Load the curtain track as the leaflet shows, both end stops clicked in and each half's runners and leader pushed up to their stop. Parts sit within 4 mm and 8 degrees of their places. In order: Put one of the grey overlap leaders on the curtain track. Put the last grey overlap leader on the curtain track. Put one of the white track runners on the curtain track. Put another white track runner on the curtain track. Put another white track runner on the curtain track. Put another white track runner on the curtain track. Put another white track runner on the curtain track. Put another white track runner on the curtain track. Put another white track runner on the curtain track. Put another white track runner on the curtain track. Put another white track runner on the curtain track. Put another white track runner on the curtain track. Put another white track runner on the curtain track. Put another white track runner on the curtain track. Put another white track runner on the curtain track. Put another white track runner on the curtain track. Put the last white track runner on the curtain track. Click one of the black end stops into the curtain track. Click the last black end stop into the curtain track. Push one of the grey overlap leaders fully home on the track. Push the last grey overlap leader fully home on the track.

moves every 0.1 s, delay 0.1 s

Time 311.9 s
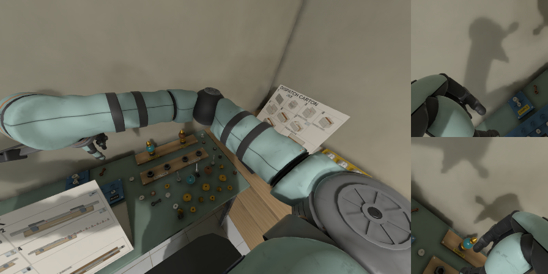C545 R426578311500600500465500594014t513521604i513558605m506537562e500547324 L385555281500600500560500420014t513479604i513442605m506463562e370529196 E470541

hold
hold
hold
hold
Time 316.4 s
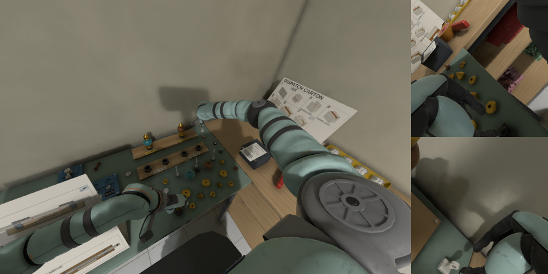C546 R497638409519598508466499594014t513521604i513558605m506537562e543562336 L478638289500600500411500454014t513479604i513442605m506463562e395595241 E470541

L498499498
L499499498e501503497
hold
hold
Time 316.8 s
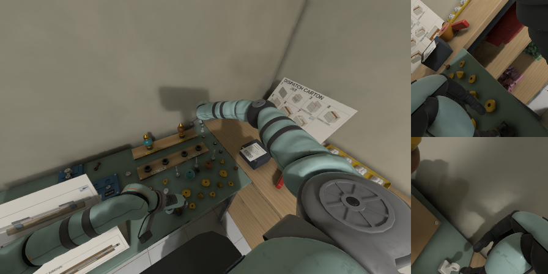C546 R496638409519598508466499594014t513521604i513558605m506537562e543562335 L478638289500600500411500454014t513479604i513442605m506463562e395596241 E470541

R502506498500498500500t500502500i500497500 L500506500500495500500t500498500i500501500
R503513498501496500500t500505500i500495500 L499514500500490500500t500496500i500504500
R503514498501496500500t500505500i500495500 L499516500501490500500
R504513499500497500500t500505500i500494500 L500514500501493500500t500496500i500504500
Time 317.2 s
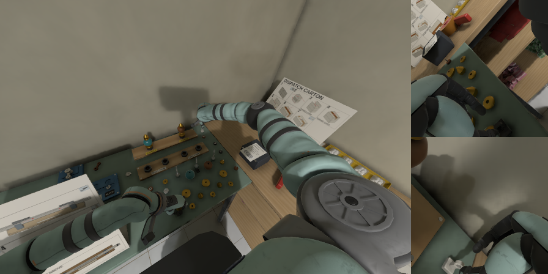C546 R497642409518598509462498593010t513524605i513555605m506537562e543565335 L477643290500600500416500446010t513477604i513444605m506463562e397600237 E470541

R503509499500498500500t500504500i501494500 L500510499500496500500t500497500i500504500
R501505499t500504500i501494500 L500506499t500497500i500504500
Rt500504500i501494500 L500502499t500497500i500504500
R500499498t500505500i501494500 Lt499497500i500504500
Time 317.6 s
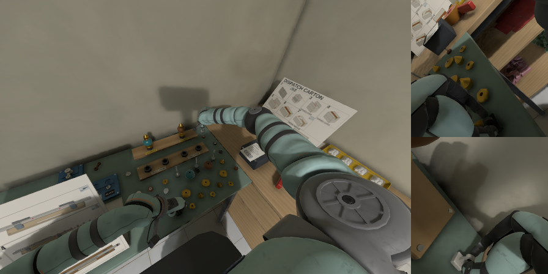C546 R498646410518598510460498592002t513528605i513549606m506537562e542568334 L477647290500600500419500442005t513474604i513448605m506463562e398602236 E470541

Rt500505500i501495499 Lt500497500i501504500
Rt500505500i500496499 Lt500497500i501504500
Rt500503499i500496499 Lt500496500i500505500
Rt501507497i501492497m500500498
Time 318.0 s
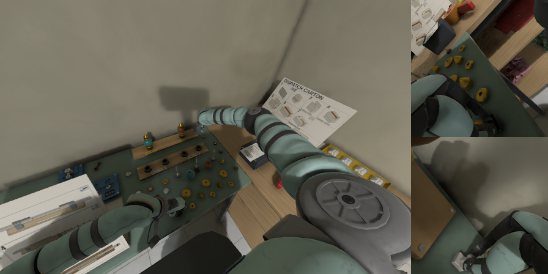C546 R498646410518598510460498592000t513532605i514544606m506537562e542568334 L477647290500600500419500442000t513470604i514453605m506463562e398602236 E470541

Rt501508496i502490496m500500497 Lt500498500i500503499
Rt501509497 Lt501495498i501506497m500500498
Rm500500497 Lt501494497i501506497m500500497
R501498498 Lt501492497i501507497
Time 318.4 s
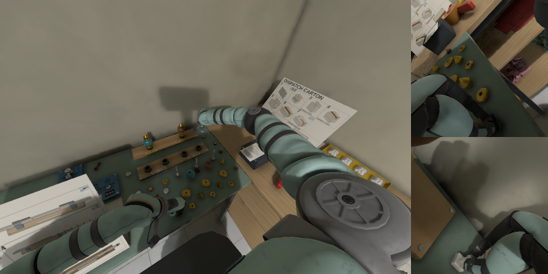C546 R498646410518598510460498592000t513532604i514542605m506537559e542568334 L477647290500600500419500442000t513468604i514456605m506463561e398602236 E470541

Rm500500497 Li501506498m500500497
hold
Lm500500497
Rm500500498
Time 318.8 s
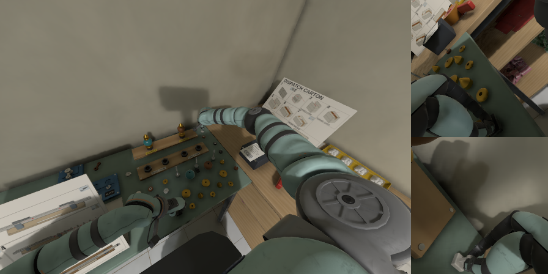C546 R498646410518598510460498592000t513532604i515543605m506537556e542568334 L477647290500600500419500442000t513467604i514456605m506463558e398602236 E470541

R500494498 L499496499
R500487498 L499489499m500500498
R500473499t502509497m500500498 L500477499
R501456498 L501464499
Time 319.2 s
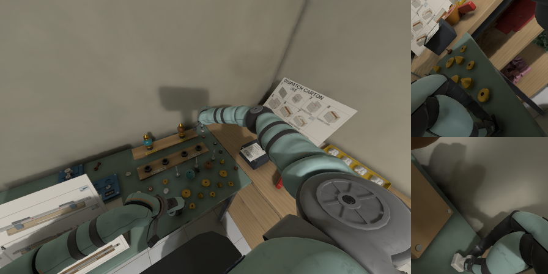C546 R498643410518598510460498592000t512532604i515543605m506537555e545564335 L477644290500600500419500442000t513467604i514456605m506463555e397600237 E470541

R501441498e515463505 L501456498i501507498m500499498
R500431498e513458503 L500453498
R500430498 L499460499
R499435498 L500473499
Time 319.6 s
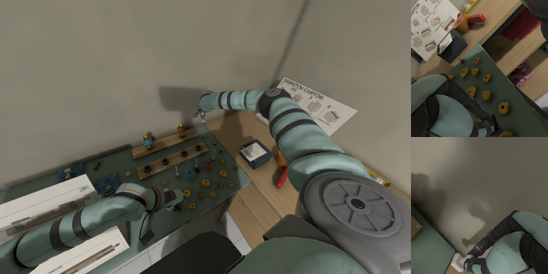C546 R498621410518598510460498592000t513532604i515543605m506537553e551551336 L477627290500600500419500442000t513467604i514456605m506462553e394592242 E470541

R500449498 L500485499500500500500
R500466499 L500493499
R499481499
R500492499
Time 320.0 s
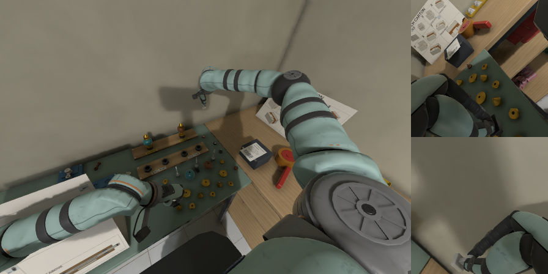C546 R498599410518598510460498592000t513532604i515543605m506537553e554540335 L477620290500600500419500442000t513467604i514457605m506462553e393587246 E470541

hold
hold
hold
B500504500
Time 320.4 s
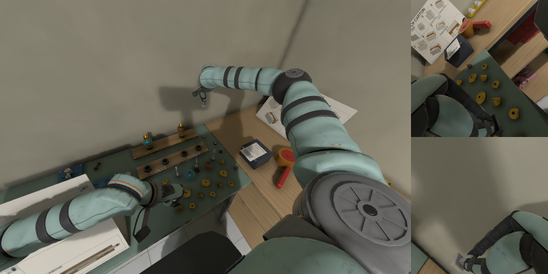C546 R498598410518598510460498592000t513532604i515543605m506537553e554540335 L477620290500600500419500442000t513467604i514457605m506462553e393587246 E470541

B500510500
R498497497 B500517500
B500524500
B500531500
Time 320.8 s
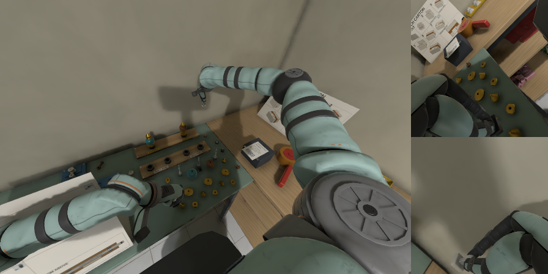C546 R498598409518598510460498592000t513532604i515543605m506537553e553539335 L477620289500600500419500442000t513467604i514457605m506462553e391587245 E470541

B500537500
B500543501
B500549501
Rt503509497i501493498m500501499 B500553500
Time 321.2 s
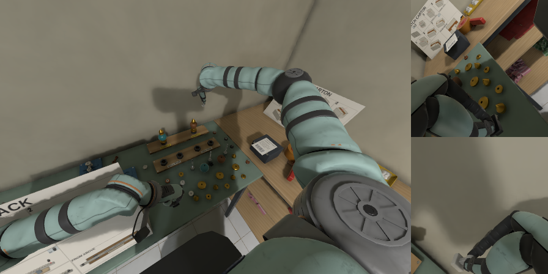C546 R498598409518598510460498592000t513532604i515543605m506537553e554540335 L477620289500600500419500442000t513467604i514457605m506462553e391587245 E470541

B499558500
B499562501
B500565501
B500568501
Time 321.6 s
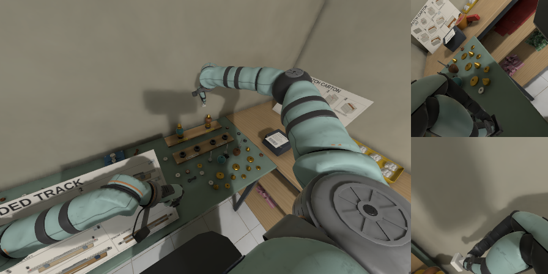C546 R498598409518598510460498592000t514533604i515543606m506538552e557540337 L477620290500600500419500442000t513467604i514457605m506462553e395587247 E470541

B500570500
B500571500
B500571501
B499571501
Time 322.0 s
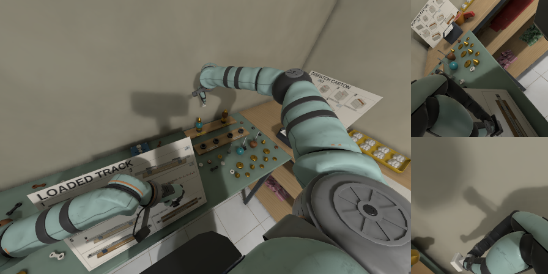C546 R498598410518598510460498592000t514533604i515543606m506538552e558540337 L477620290500600500419500442000t513467604i514457605m506462553e396587248 E470541

B499570500
B500569500
B500566501
B500563501
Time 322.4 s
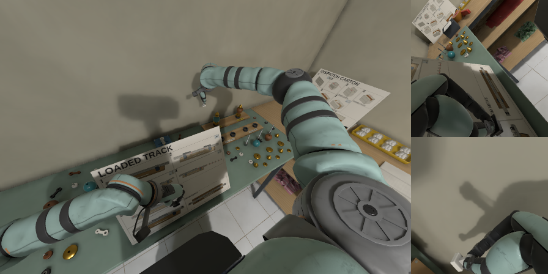C546 R498597410518598510460498592000t514533604i515543606m506538552e558540337 L477620290500600500419500442000t513467604i514457605m506462553e396587248 E470541

B500560501
B500556500
B500551500
B500546500
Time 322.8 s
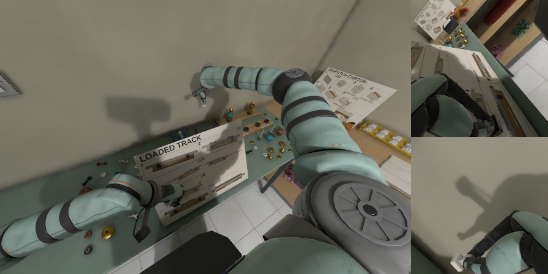C546 R499597410518598510460498592000t514533604i515543606m506538552e558540337 L478620290500600500419500442000t513467604i514457605m506462553e396587247 E470541

B499539500
B499533500
B500527501
B500520501
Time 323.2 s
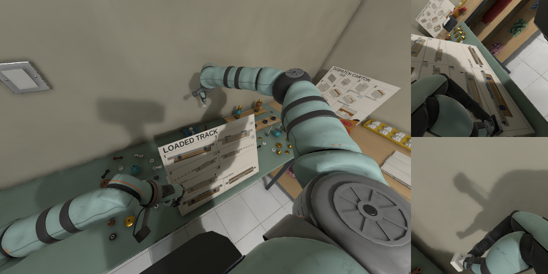C546 R499597410518598510460498592000t514533604i515543606m506538552e555540336 L478620290500600500419500442000t513467604i514457605m506462553e393587246 E470541

B500513500
B500507500
hold
hold
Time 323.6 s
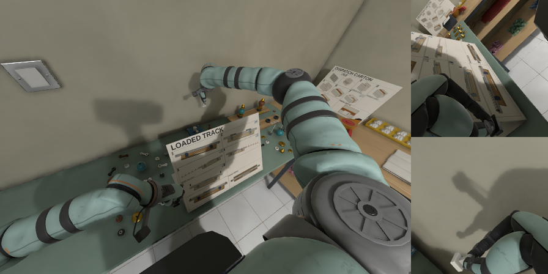C546 R499597410518598510460498592000t514533604i515543606m506538552e555540336 L478620290500600500419500442000t513467604i514457605m506462553e393587246 E470541

hold
hold
hold
hold
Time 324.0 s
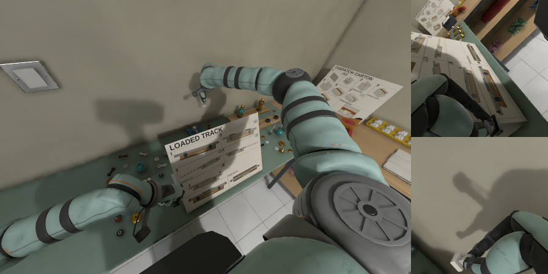C546 R498598410518598510460498592000t514533604i515543606m506538552e554540335 L477620290500600500419500442000t513467604i514457605m506462553e392587246 E470541

E511500
E535500
E568500
E600501
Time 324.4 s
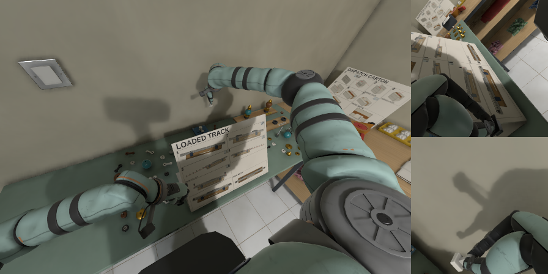C547 R513598409519598508468498595000t514533604i515543606m506538552e563540330 L482620291500600500414500448000t513467604i514457605m506462553e394587254 E475541

E623501
E632501
E626501
E605501
